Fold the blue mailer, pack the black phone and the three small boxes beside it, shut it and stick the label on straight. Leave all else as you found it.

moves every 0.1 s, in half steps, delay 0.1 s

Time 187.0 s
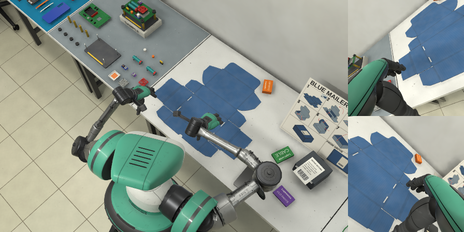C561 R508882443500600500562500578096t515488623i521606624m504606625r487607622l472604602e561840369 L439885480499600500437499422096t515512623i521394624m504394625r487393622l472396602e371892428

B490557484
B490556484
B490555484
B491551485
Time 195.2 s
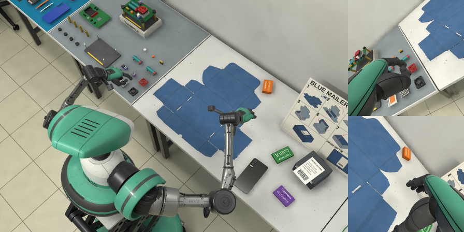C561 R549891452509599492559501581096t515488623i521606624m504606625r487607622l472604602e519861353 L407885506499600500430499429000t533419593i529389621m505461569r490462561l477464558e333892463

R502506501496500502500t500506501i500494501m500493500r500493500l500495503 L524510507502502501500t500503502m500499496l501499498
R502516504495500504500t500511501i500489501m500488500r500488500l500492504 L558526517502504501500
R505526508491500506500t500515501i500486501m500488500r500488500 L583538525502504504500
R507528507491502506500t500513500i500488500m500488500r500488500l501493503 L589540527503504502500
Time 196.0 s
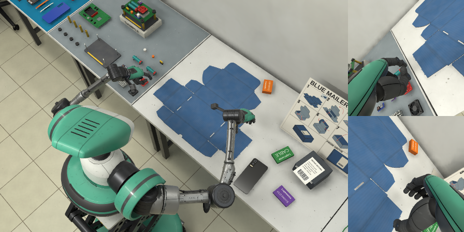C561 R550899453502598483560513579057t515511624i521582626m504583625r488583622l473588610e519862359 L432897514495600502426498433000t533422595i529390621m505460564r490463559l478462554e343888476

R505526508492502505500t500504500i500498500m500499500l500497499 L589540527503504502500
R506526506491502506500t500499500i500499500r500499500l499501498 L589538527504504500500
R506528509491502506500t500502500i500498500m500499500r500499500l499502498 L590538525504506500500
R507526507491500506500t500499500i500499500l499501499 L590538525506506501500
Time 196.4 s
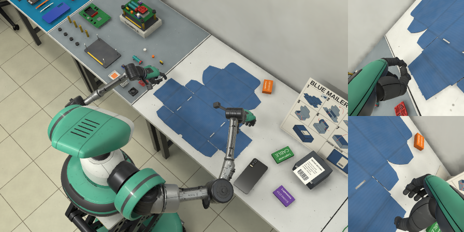C561 R551904455498597477560520578052t515514624i521580626m504581625r488581622l473582610e518863364 L449905520493600505424498435000t533422595i529390621m505460564r490463559l478462554e358890480

R506526509492500505500m500498500 L592540526506506501500
R505526508492502505500 L590540525504506500500
R504520505495502504500 L567528518504504500500
hold
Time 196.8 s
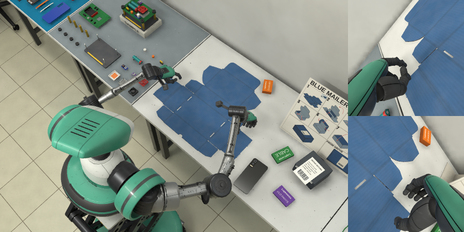C561 R552910456494596471559527576050t515514624i521579626m504580625r488580622l472583609e516864370 L467913525491599507421497438000t533422595i529390621m505460564r490463559l478462554e374890481

L506500501
hold
hold
R500516500 L500518500
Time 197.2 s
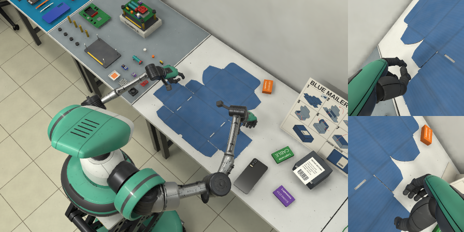C561 R552910456493596471559527576050t515514624i521579626m504579625r488580622l472583609e516864371 L469914526491599509421498439000t533422595i529390621m505460564r490463559l478462554e377890481

R500534500 L502536501
R500544500 L501546498
R500540500 L501542498
R500526500 L499528497
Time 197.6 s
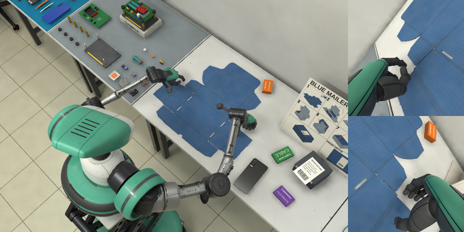C561 R553917456493595471559527576050t515514624i521579626m504579625r488580622l472583609e515866371 L469921526491599509421498439000t533422595i529390621m505460564r490463559l478462554e376891480

L500510500
R498506499i500502500
hold
Ri501503500
L500502500
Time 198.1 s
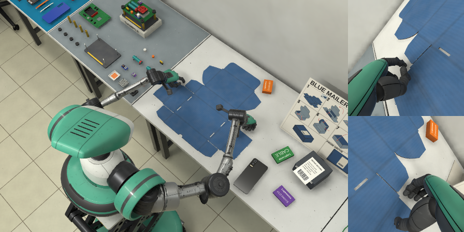C561 R553918457494596472559526576050t515514624i520577625m504579625r488580622l472582609e515867371 L469923526491599509421499439000t533422595i529390621m505460564r490463559l478462554e376892479

L500506500
Ri501504501 L500508500
L500508500
Ri501504501 Li500501501
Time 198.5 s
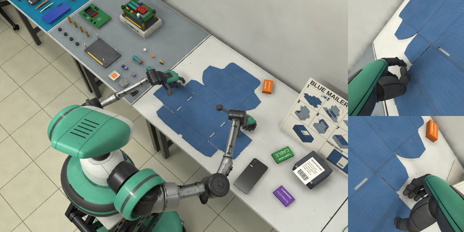C561 R552918456494596472559526576050t515514624i521578625m504579625r488580622l472582609e515867371 L469924526492599509421499439000t533422595i529389621m505460564r490463559l478462554e376893479

hold
hold
R488502500i501504500 L501502491
R475500499 L498498480498500503500
R459500487i501504500 L480496467
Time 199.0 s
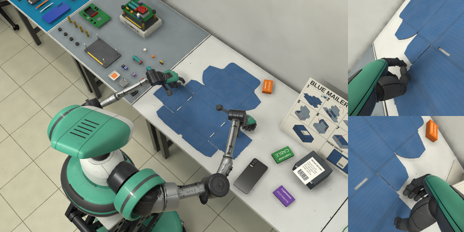C561 R552918456494596472560526576051t515514624i521579625m504579625r488580622l472582609e515867371 L469924525492599510421500438000t533422595i528389621m505460564r490463559l478462554e375893478

R448500470 L460498459
R444500458i501501501e507504446 L446498458
R443502455i501499501 L446500458
R446502458i501497500 L447500460i501502501
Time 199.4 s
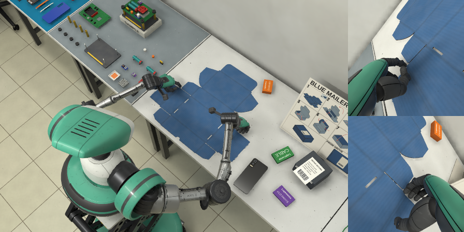C561 R543918452494596472560526576053t515514624i521584625m504579625r488580622l472582609e516868363 L463923518492599509421499438000t533422595i529389621m505460564r490463559l478462554e368895476

R446504458i500496500 L450502460i501501500
R447504456i500496500 L451500458
R448504454i500497500 L449500457
R451502453t500501500i500497500 L449500457i500502500
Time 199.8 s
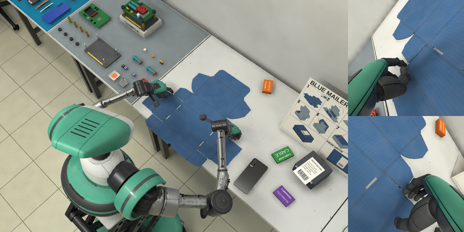C561 R533918444494596472559526576051t515514624i522581626m504579625r488580622l472582609e516869353 L452923510492599509421499438000t533422595i529390621m505460564r490463559l478462554e357896473

R451502453 L452500456
R451502453 L455500456
R453502457i500499499 L457500459i499502501
R470500472 L472502473i500501501
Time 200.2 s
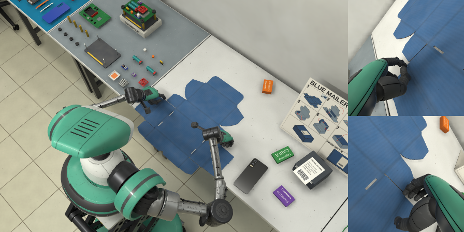C561 R523918434494596472559526576050t515514624i521579626m504579625r488580622l472582609e516869344 L443923500492599509421499438000t533422595i529391621m505460564r490463559l478462554e345895469

R487500487 L488502488
Ri500501500
Li500501500
L500500500
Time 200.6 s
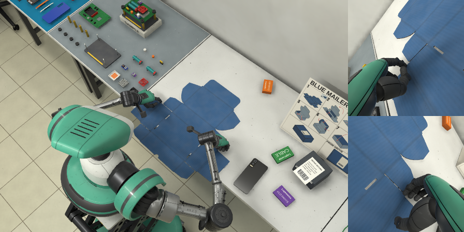C561 R519918431493596471559527576049t515515624i521578625m504579625r488580622l472582609e516869341 L439923497492599509421499438000t533422595i529391621m505460564r490463559l478462554e341894468

R500488500i500502501 L500488500
R500468500 L500464500
R479464508503502499500e507488507 L498454508499508497500i500500501
R441480520509504496500 L492466521499522490500i500499500
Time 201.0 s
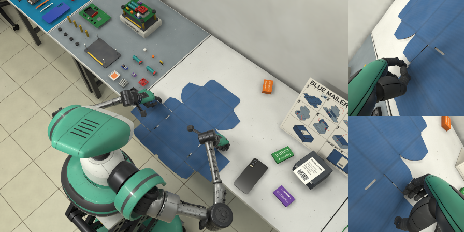C561 R519915431493596471559527576050t515515624i521580626m504579625r488580622l472582609e516868341 L439920497491599509421498438000t533422595i529391621m505460564r490463559l478462554e342894469

R408498528515506495500i500499500 L488482530499532483500e444458510
R394502531516508493500 L488488535498536480500
R394504531518508494500 L491486534498536480500
R396506532518508494500 L495488535498536480500
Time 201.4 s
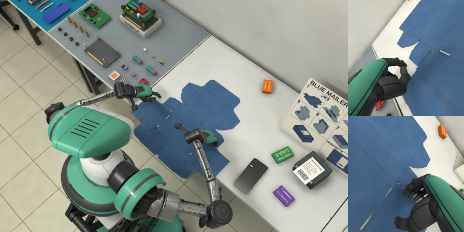C561 R504913435495598480563519576050t515515624i521579626m504579625r488580622l472582609e515871345 L438915502502600509411506454000t533422595i529390621m505460564r490463559l478462554e334887471

R397506530518508494500 L497488536501536479500
R396504532518508494500 L498488538501536479500
R402506529515508495500 L498488538498536480500
R411512527514506497500e470536557 L500488538498536480500
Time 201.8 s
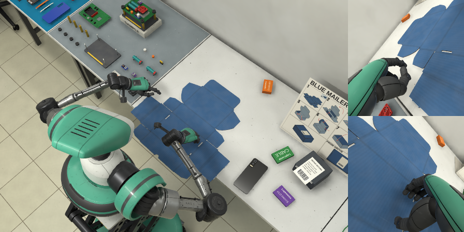C561 R483914442498600493568507573050t515515624i521579626m504579625r488580622l472582609e510880355 L437913509518598506404519478000t533422595i529390621m505460564r490463559l478462554e327879473

R435522518511504497500 L506492539498536480500
R469532509 L515502544498536480500
R493532500 L525512551498536480500
L532520555498536480500
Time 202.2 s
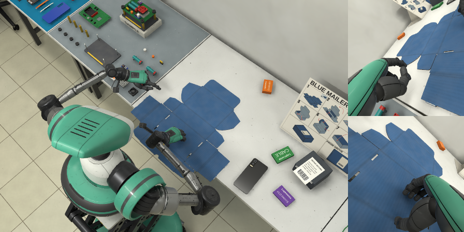C561 R469918446500600500570500571050t515515624i521579626m504579625r488580622l472582609e505886362 L439912517531595499405531502000t533422595i529390621m505460564r490463559l478462554e331880476

R501506498 L537522558497536482500
L537524558497536482500
Ri499501500 L531518545498530485500
L517510522
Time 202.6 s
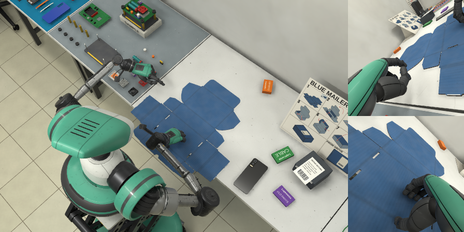C561 R470920446500600501570499571049t515515624i521579626m504579625r488580622l472582609e505886361 L446916528542590487414544524000t533422595i529390621m505460564r490463559l478462554e351886482

hold
hold
hold
hold
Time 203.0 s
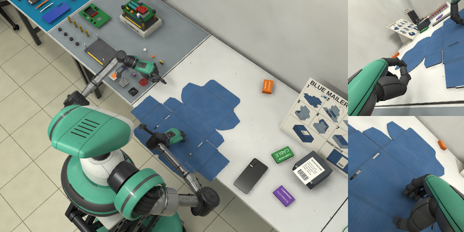C561 R470920446500600501570499571050t515515624i521579626m504579625r488580622l472582609e505886361 L448917531545588484417547530000t533422595i529390621m505460564r490463559l478462554e357886484

R499508497506500490500t500499500
R496508495516500482500
R495510492522500476500
R497510493522500476500i500502499
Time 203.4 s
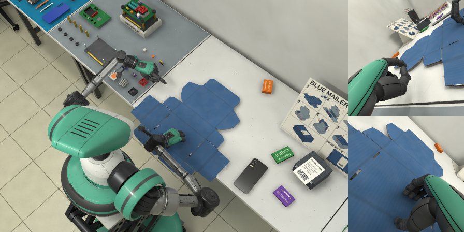C561 R469920446506600506570491571050t515514624i521579625m504579625r488580622l472582609e504887361 L448917531544588484417547530000t533422595i529390621m505460564r490463559l478462554e357886484

R497510493522500476500e496504491
R497510493522502476500e497504493
R499510494524500477500m500501500
R498510496521500478500t500501500i500499501 L506502499
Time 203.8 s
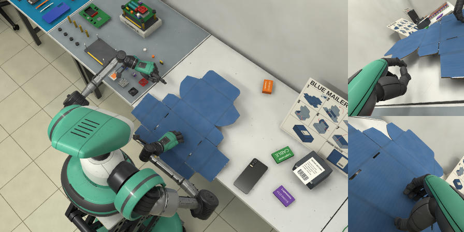C561 R469921445522595522567469568051t515514624i521580625m504579625r488580622l472582609e504888359 L448917531544588484417547530000t533422595i529390621m505460564r490463559l478462554e357886484

R499508497514500485500 L532514482499500497500
L560526464499500494500
R504504500501500498500 L579532452
Ri501498500 L580526450498500496500
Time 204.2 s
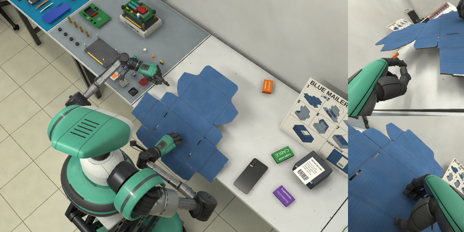C561 R468921445532589532563455563051t515514624i521580625m504580625r488580622l472582609e503889358 L454919527546587484418549529000t533422595i529390621m505460564r490463559l478462554e360888483

L581520449
Rt501502500 L580516450
L581514449
R503504502497500501500 L574514452
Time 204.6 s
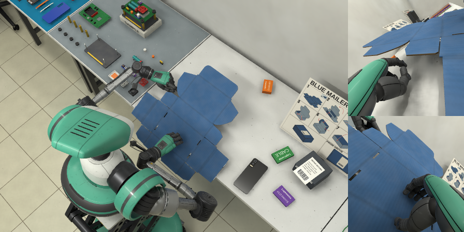C561 R469921445532589533563454563051t515513624i521580625m504580625r488580622l472582609e503889358 L470924518547587483419550529000t533422595i529390621m505460564r490463559l478462554e369892480

R505502503490500508500 L548508468
R507500504482500517500 L519504488
R509500505476500523500t500502501i500498500
R507502504473500525500 L500500500
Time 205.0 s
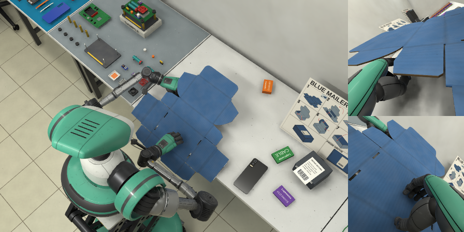C561 R469921445527592528565461565050t515514624i521579625m504580625r488580622l472582609e503889358 L481926511547587483418550529000t533422595i529390621m505460564r490463559l478462554e375893478

R507508504473500525500t500499500i500499500e507490511
R507514504473500525500m500500501
R507522504473500525500
R508526502473500525500m500500501 L500496500500502500500
